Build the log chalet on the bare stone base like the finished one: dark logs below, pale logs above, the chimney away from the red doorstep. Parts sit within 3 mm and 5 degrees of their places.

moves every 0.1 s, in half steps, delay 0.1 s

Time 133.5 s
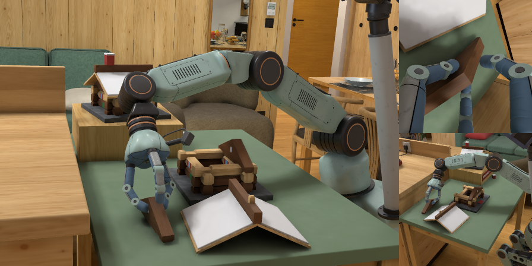C514 R482593484524573436432465435033t500480646i528516647m482511646e538538573

hold
R500500502
hold
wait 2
R500482500
R502464502
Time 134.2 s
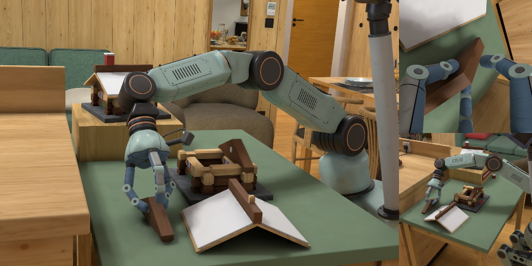C514 R482593484524573436433465435033t500480646i528516647m482511646e538537573

R504446510500502500500
R508434524
R517432546500502500500
R525442566500502502500
R532454579502502502500
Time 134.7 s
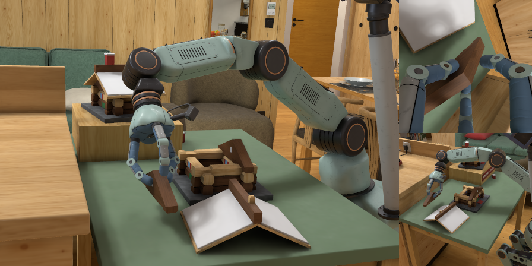C514 R484579489523573436432465436033t500480646i528516647m482511646e542529578

R534468585502504500500
R534480589500504500500
R536486589500502502500
R536492591502502502500
R536496591502504500500
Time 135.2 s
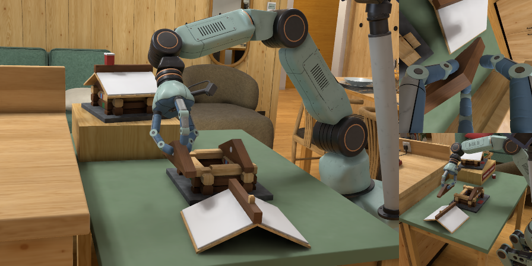C514 R493571513519573435430464438033t500480646i528516647m482511646e556510594

R532502587502504500500
R530504579
R525504564502502500500
R519504546
R508502524
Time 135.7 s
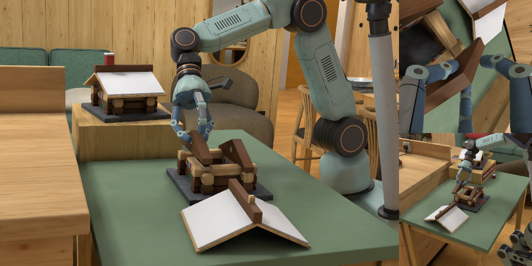C514 R502571535516574434428463441033t500480646i528516647m482511646e570501605

R502502508
hold
R500500500
hold
R500506500502500502500
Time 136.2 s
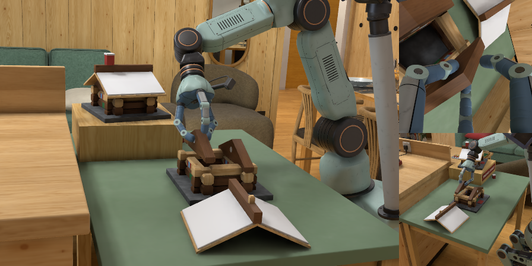C514 R503571538517574435428464441033t500480646i528516647m482511646e571500606

R500514500502498504500
R500518498
R500518498
R500516500
R500512502
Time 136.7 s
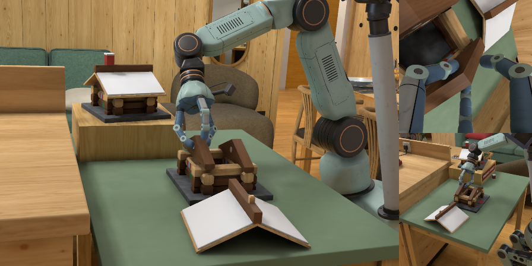C514 R503575538516575436429463440033t500480646i528516647m482511646e571500606

R500508500
R500506500
hold
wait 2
Rt500500501m500500501
Rt500501500m501500500
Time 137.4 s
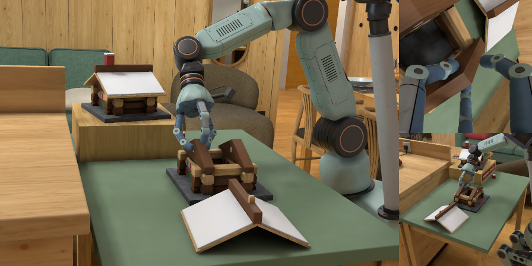C514 R503577538516575436429463440033t500480646i528516647m482511646e570500606

R500502500t500498500i502501500m498501500
Rt500496499i504502500m497501499
R500498500t500490500i504503500m493503500
R500492500i500501500m493503500
R500480500i496498499
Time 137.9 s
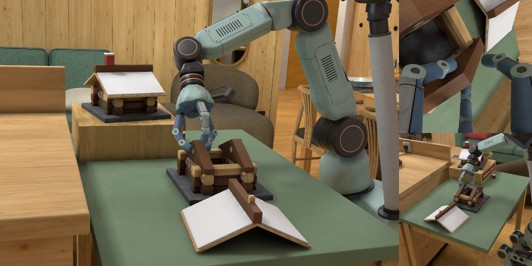C514 R503577538516575436429463440041t500475646i531517647m478513646e570500606

R500468498i496497500
R504454488i497498500
R511448472500502500500
R523466446502504500500
R532490421502504498500
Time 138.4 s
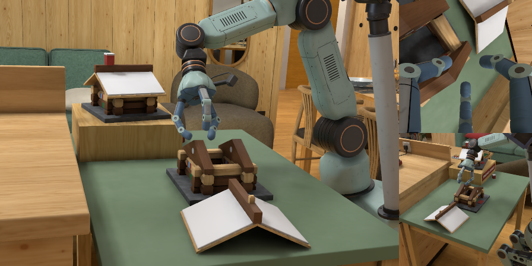C514 R504568535515575436429463440046t500469647i527516647m473516646e573499606

R534504411500504498500
R536508411500504498500
R536510411500504498500
R536514409500504498500
R536516411500504498500
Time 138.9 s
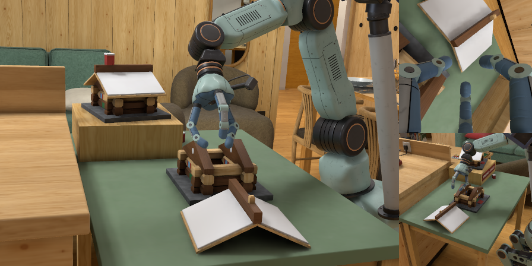C514 R513568512514576437426466442046t500469647i527516647m473516646e572500602

R536514413500504500500
R534514415500504500500
R532516419500504498500
R525514435500504498500
R519510454
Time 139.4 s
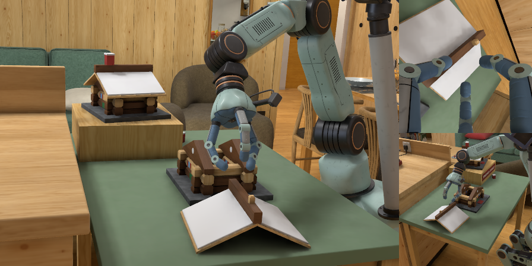C514 R523572488513577437424467444046t500469647i527516647m473516646e569503592

R510504476
hold
R500500500500500500500
hold
hold
R500514500
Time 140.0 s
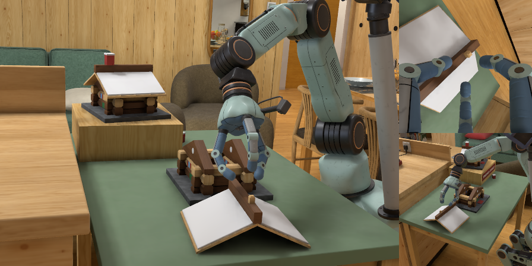C514 R525573482512577437423468445046t500469647i527516647m473516646e569504588

R500528500
R500538500
R500540500
R500536500
R500530502
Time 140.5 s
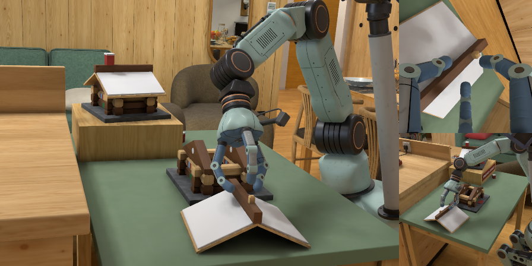C514 R525581482513577437423468445046t500469647i527516647m473516646e567506587

R500520502
R500512500
hold
R500502500
hold
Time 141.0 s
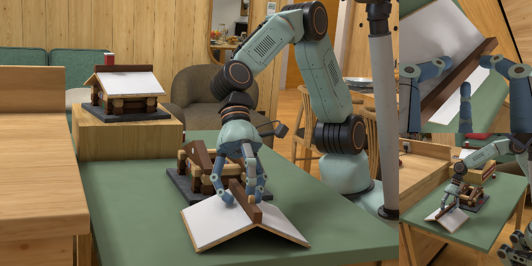C514 R525586482513577437423468445046t500469647i527516647m473516646e566506586

hold
Rt500510500i497499500m509495500
Rt500517500m510494501
Ri498499500m511494500
Rm508495500
hold
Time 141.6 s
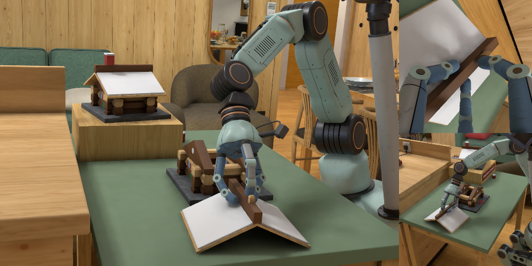C514 R525586482512577437423468445029t500483647i525515647m482511647e566506586

Rt500504499m505497499
Rt500506499m506495498
Rt500507498m508494496
Rt500507497m509492495
Rt500507496m510491493
Rm511489492
hold
R500496500
R500480500
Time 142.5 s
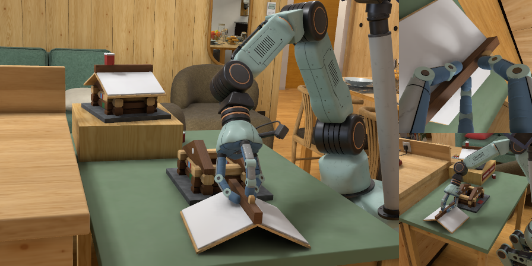C514 R525586482513577437423468445024t500486647i525515647m486509647e566506586

R500462502
R498440508500506500500
R496424516500512498500
R495414532500522500500
R493416548500532500500
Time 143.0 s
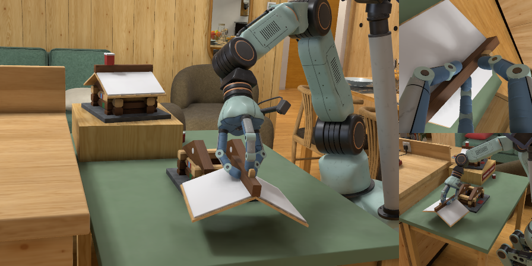C514 R525571484509577436419468450024t500486647i525515647m487509646e569504590

R493428560500540500500
R491444564500544500500
R489456566500546500500
R489466566500548500500
R489474566500548500500
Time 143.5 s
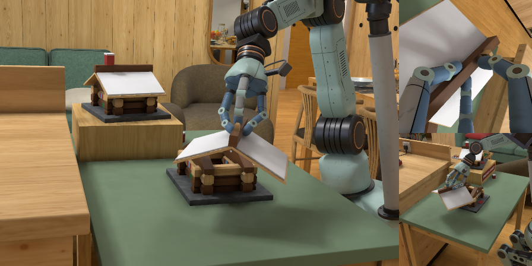C514 R521555501483577438406468485024t500485647i525515647m487509646e582496607

R489480564500548500500
R489486566502548500500
R489490564502546500500
R489494564500546498500
R489500564500548498500
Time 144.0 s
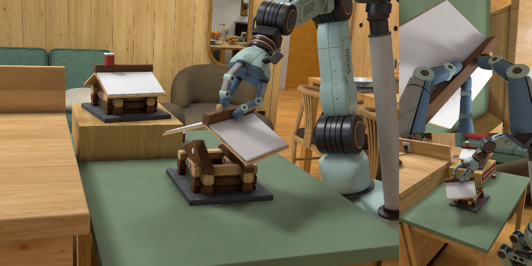C514 R518551519458576451409468527024t500485647i525515647m487509646e591494621

R489506562502548500500
R489510562502546500500
R489518562500546500500
R489528560500544500500
R491536544502534500500
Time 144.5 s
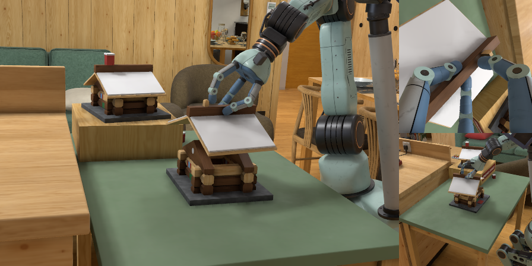C514 R514554537442577473429468563024t500485647i525515647m487509646e595494628

R495538526502520498500
R498526512502510498500
R500508504500504500500
hold
hold
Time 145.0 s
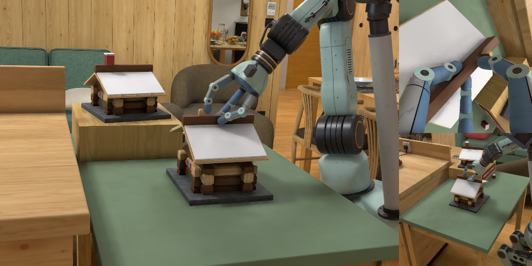C514 R513561543439577481438468572024t500485647i525515647m487509646e595494627

R502510500494502498500
R502520498488504494500
R500520498490502496500
R500518500
R502518502
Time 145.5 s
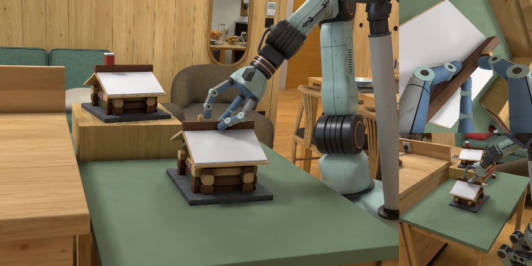C514 R513565542440577478439474575024t500485647i525515647m487509646e596494627

R502516500
R500516500
R500514500
R500510500
R500506500
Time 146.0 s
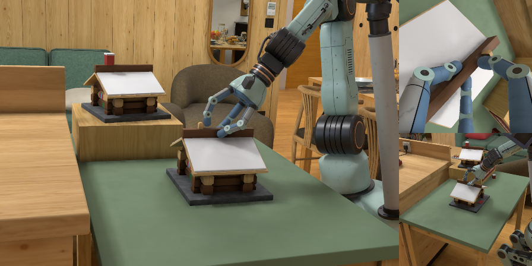C514 R513569542440577477439474575024t500485647i525515647m487509646e595494626

hold
hold
R500504500t500501500m500499500
Rt500501500
Rt500499500i501501500m499500500
Rt500497500i503502500m497500500
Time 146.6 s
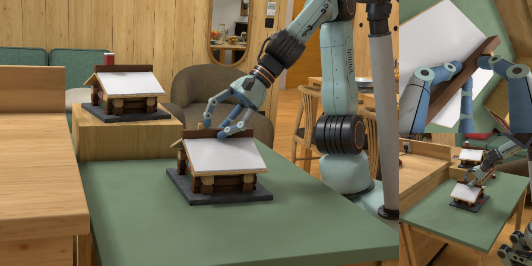C514 R513570542440577477439474575025t500485647i525515647m487511647e595494626

R500500500t500495500i505503500m496501500
R500494500t500486499i506503500m489504500
R500478500t500489499i502501500m487504500
R498464504i497498500m493503500
R492460524500506500500t500499500i494496500m498501500
R487468550500514502500i495497500
